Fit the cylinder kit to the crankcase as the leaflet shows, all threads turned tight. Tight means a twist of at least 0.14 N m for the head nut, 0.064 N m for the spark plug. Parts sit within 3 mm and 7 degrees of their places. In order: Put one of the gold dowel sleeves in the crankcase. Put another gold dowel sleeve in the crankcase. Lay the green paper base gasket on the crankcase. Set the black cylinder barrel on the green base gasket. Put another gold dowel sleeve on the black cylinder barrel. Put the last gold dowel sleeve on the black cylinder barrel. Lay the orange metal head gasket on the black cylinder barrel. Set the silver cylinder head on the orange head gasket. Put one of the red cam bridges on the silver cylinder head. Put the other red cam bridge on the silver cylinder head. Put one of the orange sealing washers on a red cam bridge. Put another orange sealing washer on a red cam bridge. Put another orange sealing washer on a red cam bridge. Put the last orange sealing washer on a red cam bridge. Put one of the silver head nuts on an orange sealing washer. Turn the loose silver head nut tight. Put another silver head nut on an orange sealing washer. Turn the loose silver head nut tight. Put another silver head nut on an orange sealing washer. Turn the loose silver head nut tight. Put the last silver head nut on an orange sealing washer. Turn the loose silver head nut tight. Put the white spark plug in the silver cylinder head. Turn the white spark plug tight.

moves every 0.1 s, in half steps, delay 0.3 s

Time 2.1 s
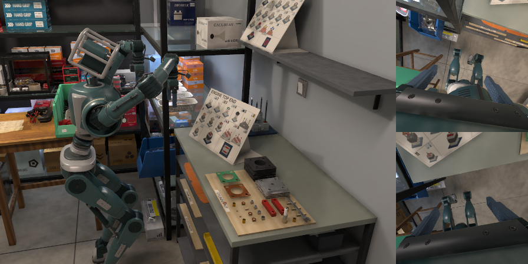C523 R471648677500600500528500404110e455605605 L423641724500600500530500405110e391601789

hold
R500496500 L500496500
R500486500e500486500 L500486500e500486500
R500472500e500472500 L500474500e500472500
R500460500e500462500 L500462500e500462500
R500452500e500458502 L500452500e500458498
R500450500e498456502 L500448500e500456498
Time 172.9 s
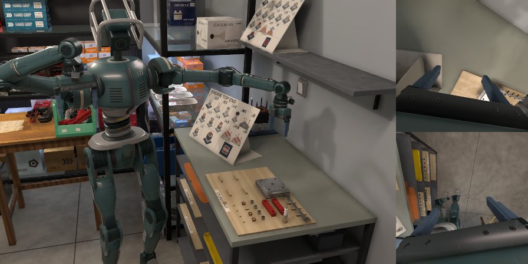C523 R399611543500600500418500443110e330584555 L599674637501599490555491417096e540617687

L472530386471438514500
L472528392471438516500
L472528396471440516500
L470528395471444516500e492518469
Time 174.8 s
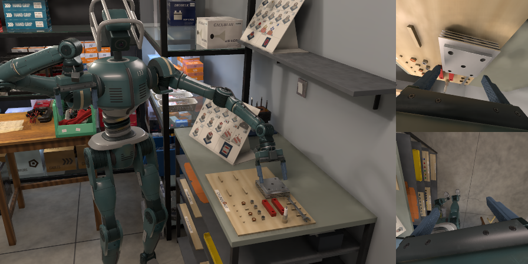C523 R399611543500600500418500443110e331585555 L584698574515582445597499525096e534634663

L500518498
hold
L498504500
hold
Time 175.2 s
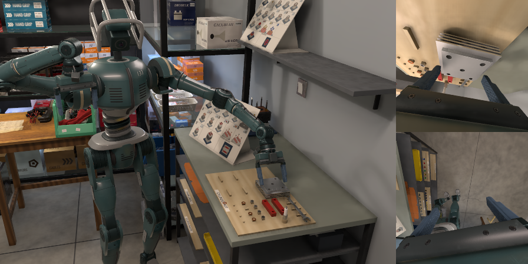C523 R399611543500600500418500443110e331585555 L585702574514582445597500526096e533637661

hold
L500500500500500500479
hold
hold
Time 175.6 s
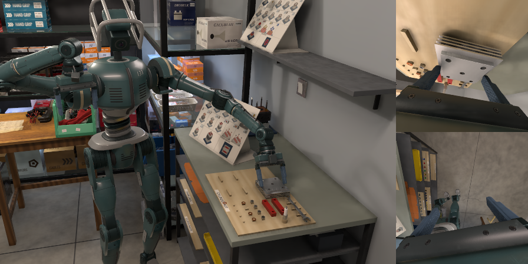C523 R399611543500600500418500443110e330585555 L585703574514582444597500526096e533637661

hold
L502498500
L500484500
L500468500
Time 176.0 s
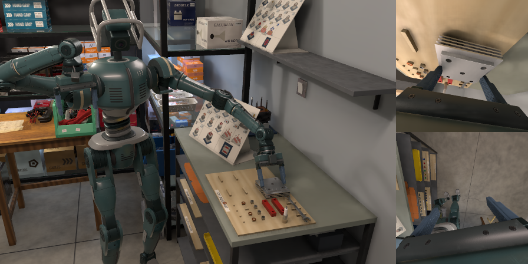C523 R399611543500600500418500443110e330585555 L584703574514582444597500526088e533637661

L500454496
L500458498
L500470502
hold
L500492500
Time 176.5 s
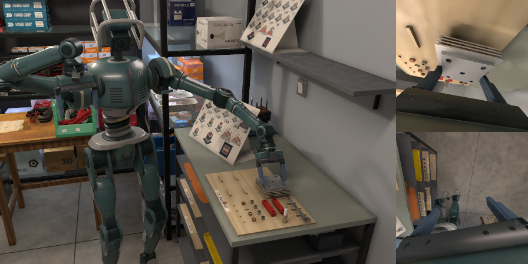C523 R399611543500600501418500443110e331585555 L585697574514582445597500526088e534634663

hold
hold
hold
hold
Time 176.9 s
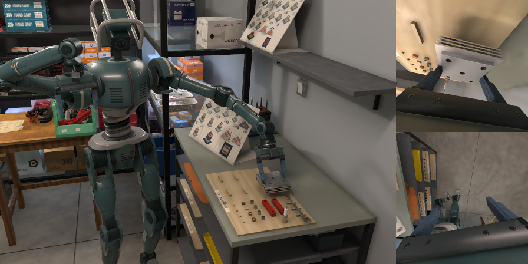C523 R399611543500600501418500443110e331584555 L585695574514582445597500526088e535633664

hold
hold
L498492500
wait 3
L485480517498512500500
L467462536498528500500
L448444558500542500500e520474582
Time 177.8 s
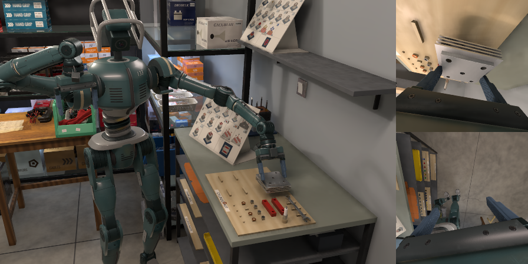C523 R399611543500600501418500443110e331585555 L585695574514582445597500526088e535633664

L429436571500554500500e517468592
L418434582498562500500e511472595
L411438586498568500500e504476587
L407442589500570500500e498476576
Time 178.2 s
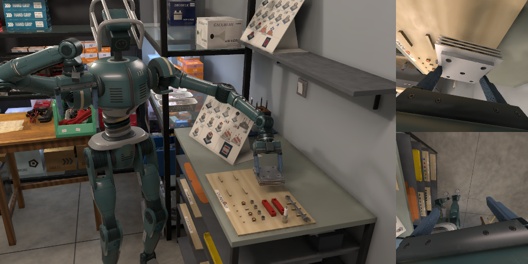C523 R399611543500600501418500443110e330584555 L576687582501582443600500503088e538629679

L405444591500570502500e495474568
L405444593498568502500
L405444595498568502500
L405446597500568500500
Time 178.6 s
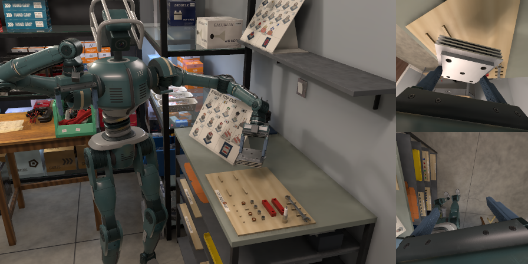C523 R399611543500600501418500443110e331584555 L557675600474582449589500455088e538624696

L405446597500568500500
L405446597500568502500
L406448599500568502500
L407450597500566502500
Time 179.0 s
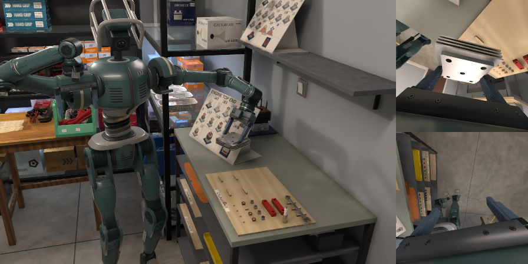C523 R399611543500600501418500443110e330584555 L537664620453582468557500418088e535619708

L405454597500562502500
L403458593500556502500
L401464589500548502500
L402472583500538502500
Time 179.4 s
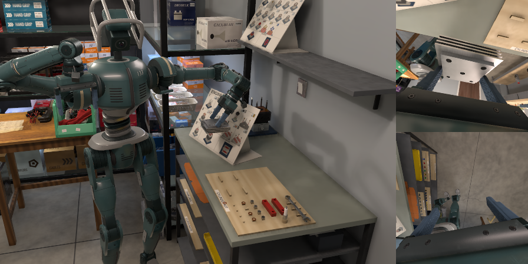C523 R399611543500600501418500443110e330584555 L517654641443582494512501401088e531615717

L408478575502532502500
L428482557502524502500
L451488539502514502500
L476492520502506502500
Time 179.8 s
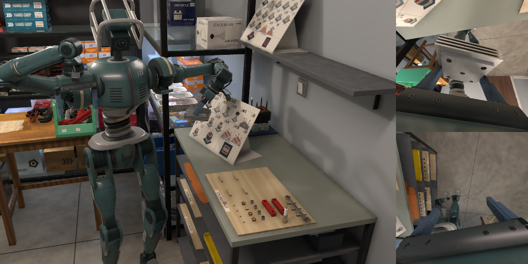C523 R399611543500600501418500443110e330584555 L496648659444582512479500402088e526610727

hold
hold
hold
L503516484500506500500
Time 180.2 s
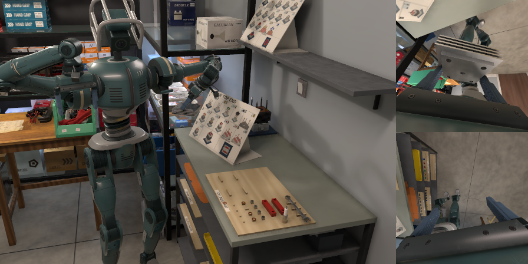C523 R399611543500600500418500443110e330584555 L488647665445582518470501404088e524609730

L506540466500510500500
L514566449502516500500
L519584437502520500500e547548409
L521594427500524500500e542554399
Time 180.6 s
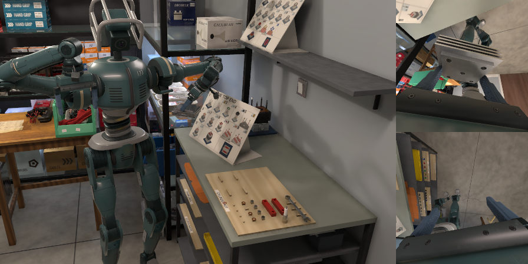C523 R399611543500600500418500443110e330584555 L488651662446582520467501406088e527611725

L526596426498526500500e532552398
L529596428500530500500
L533596428500532500500
L537592433500540500500
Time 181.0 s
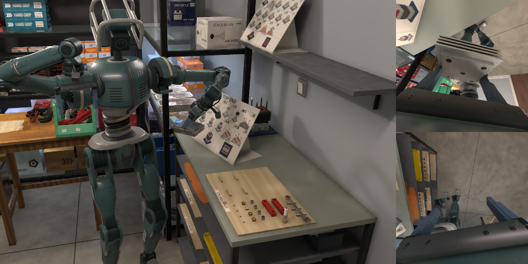C523 R399611543500600500418500443110e330585555 L493671648450581529451501413088e536623704

L542582441498548498500
L544566453498556500500
L543552463498562500500e486520417
L546538471498566500500e490498423
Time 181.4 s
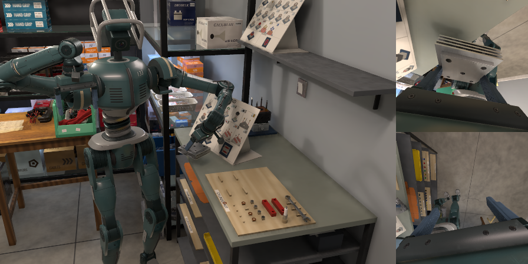C523 R399611543500600500418500443110e331585555 L501692634460581543428501431088e537635682

L548528479500568500500e495476433
L551518488500568500500e498470450
L551508494500568500500e498478470
L552500496498566500500e501482486
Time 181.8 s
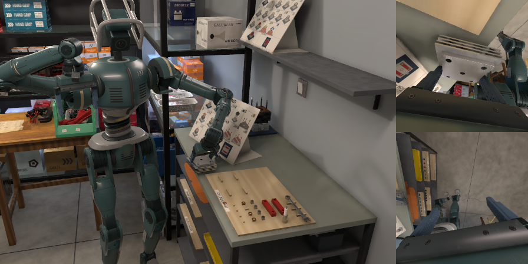C523 R399611543500600500418500443110e331585555 L511702627484581556404500473088e534635666

L552492498498568500500e504480496
L556486500498568500500e509476511
L556476502498566500500e512472521
L556466502498566498500e516466533
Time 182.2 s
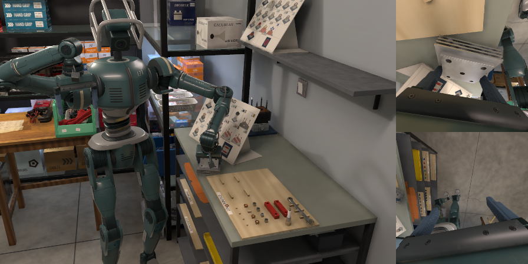C523 R399611543500600500418500443110e331585555 L520704627509581558401500516088e534632662

L556456504498566498500e517460543
L557446510500564500500e516454553
L561432515500560500500
L567414519502554500500
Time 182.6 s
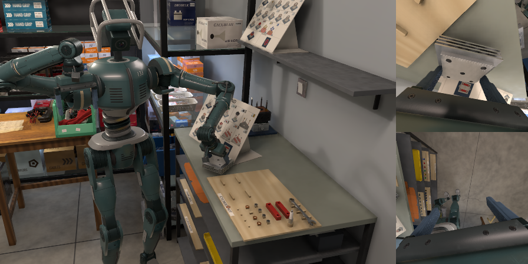C523 R399611543500600501418500443110e331585555 L533699628539581543426500567088e537625668

L570400523502546500500
L570390525500540500500
L564386525500538500500
L560384526500536500500
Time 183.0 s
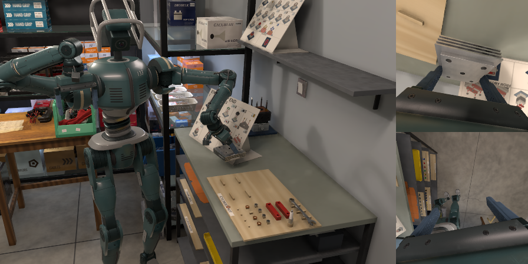C523 R399611543500600501418500443110e330585555 L547682632553582524459500591088e540614687

L556384528500536500500
L556386532500538498500
L555390540500540498500
L552400556500540500500
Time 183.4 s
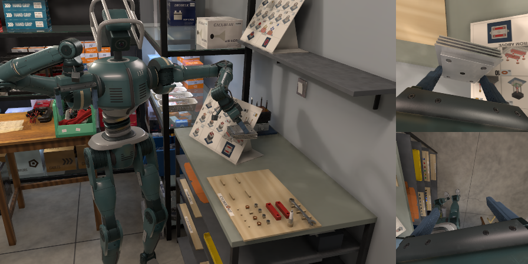C523 R399611543500600501418500443110e330585555 L561658638556582509485500599088e536609708

L545412569500532498500
L534440583500494498500
L519470594500454498500
L503504598502436498500
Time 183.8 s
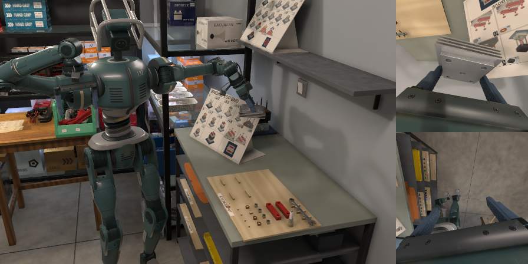C523 R399611543500600501418500443110e330585555 L572637650557582493513500599088e528612724

L492528608502432498500
L485546617500432500500
L487552621500434500500e461524543
L497564628500436504500e457530545
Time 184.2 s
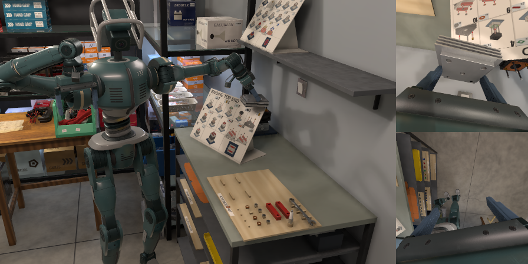C523 R399611543500600501418500443110e330585555 L574637672556581516472500596088e523614731

L514580637500436506500e452524549
L522570634500436506500e465498534
L524520612500436500500e485476517
L523500600500436498500
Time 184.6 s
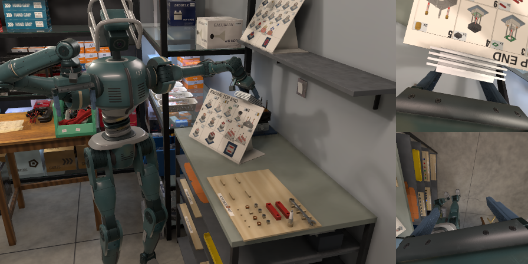C523 R399612543500600501418500443110e330585555 L573647698542582540431500572088e515619739

L533498597502434498500
L543500601502434500500
L547496600500434500500
L546488590500442498500
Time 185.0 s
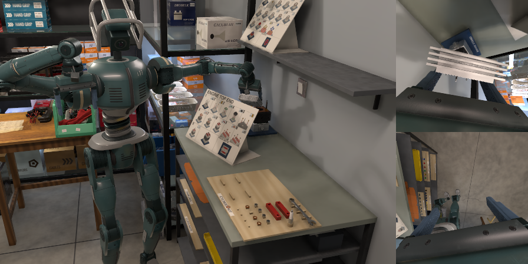C523 R398611543500600501418500443110e330584555 L579651722519581555405500532088e513615741

L543496597504446500500
L539510595508454503500
L533514569504468500500
L515504535506482500500
